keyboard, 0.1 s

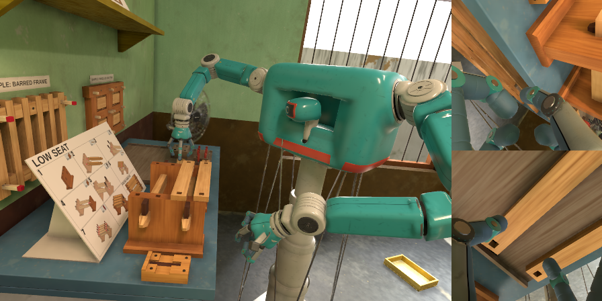R -165 394 1114, 1 100 0, 99 -1 12, 53, tips 0 -33 123, 96 0 109, 0 33 124, -94 0 110. L 79 425 576, -61 68 40, -79 -52 -32, 6, tips 0 0 123, 19 0 91, 0 -19 91, -19 0 91. Base. Camera 505, 3 31 95, 99 -10 0

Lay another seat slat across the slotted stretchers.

R> a1 f4 w6 x1 L> x1
